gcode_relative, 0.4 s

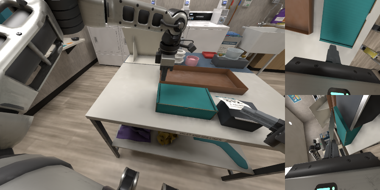R 411 -241 138, 63 76 -13, -18 -2 -98, 0. L 505 54 147, 6 1 -100, -99 -15 -6, 0. Base. Camera 118 26 395, 69 23 -69, 32 -95 0

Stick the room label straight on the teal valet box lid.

T1 G91 G1 X24.2 Y78.4 Z-1.5 A-0.4 B2.6 C1.6 S0.3
T2 G91 G1 X23.4 Y-73.0 Z-2.4 A0.0 B0.0 C0.0 S1.1
